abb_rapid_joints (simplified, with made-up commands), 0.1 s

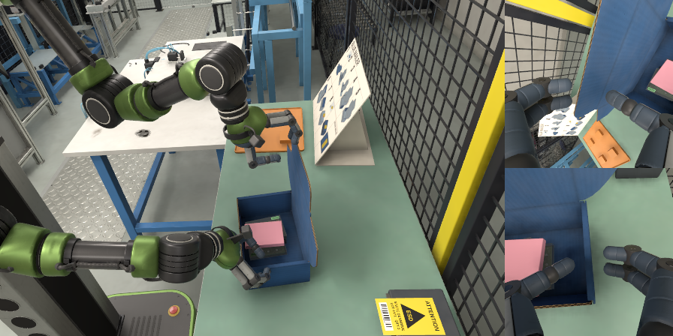R joints -1 -7 85 57 -52 45, 557 -140 88, 70 3 -71, 5 -100 0, 34, tips 0 -26 130, 12 25 131, -12 25 131. L joints -28 21 96 -1 -109 39, 632 -4 308, 72 9 -69, -67 -19 -72, 40, tips 0 29 130, 12 -28 130, -12 -27 130. Torso joints 808. Base. Camera 581 -629 788, -4 77 -64, 99 -3 -10
T_ROB_R: MoveAbsJ [-0.5,-6.7,85.3,56.8,-52.3,44.8], v10, fine, tool0;
T_ROB_R: g_MoveTo 33.9;
T_ROB_R: Set_thumb [0.0,-25.9,129.6];
T_ROB_R: Set_index [11.5,25.1,131.1];
T_ROB_R: Set_middle [-11.5,25.0,130.8];
T_ROB_L: MoveAbsJ [-27.9,21.0,95.8,-0.7,-108.8,39.0], v10, fine, tool0;
T_ROB_L: g_MoveTo 39.6;
T_ROB_L: Set_thumb [0.0,29.1,129.7];
T_ROB_L: Set_index [11.5,-27.7,130.2];
T_ROB_L: Set_middle [-11.5,-27.4,130.4];
Set_torso [807.6];
Set_base [0.0,0.0,0.0];

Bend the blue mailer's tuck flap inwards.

T_ROB_R: MoveAbsJ [-0.8,-5.1,78.0,61.3,-49.0,38.0], v300, fine, tool0;
T_ROB_R: g_MoveTo 34.0;
T_ROB_R: Set_thumb [0.0,-26.0,129.6];
T_ROB_R: Set_index [11.5,25.2,131.0];
T_ROB_R: Set_middle [-11.5,25.5,130.7];
T_ROB_L: MoveAbsJ [-24.9,23.9,88.8,-3.1,-106.5,27.5], v300, fine, tool0;
T_ROB_L: g_MoveTo 39.7;
T_ROB_L: Set_thumb [0.0,28.5,129.2];
T_ROB_L: Set_index [11.5,-27.6,130.0];
T_ROB_L: Set_middle [-11.5,-27.0,130.1];
Set_base [0.1,0.2,0.0];
